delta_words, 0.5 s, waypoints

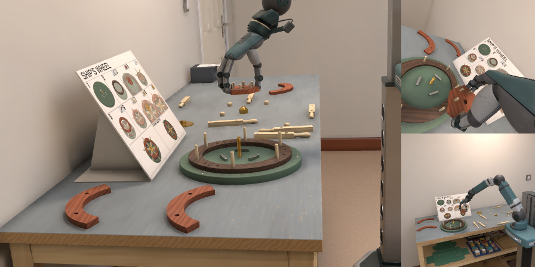R 91 244 1398, 0 100 -1, -96 0 -29, 71, tips 15 4 125, 23 90 125, 7 90 125. Base. Camera 417, -2 25 97, 100 7 0

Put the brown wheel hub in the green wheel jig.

R down 1 tipaway 0 close 15t499521499i499490500m500489499 B607500500
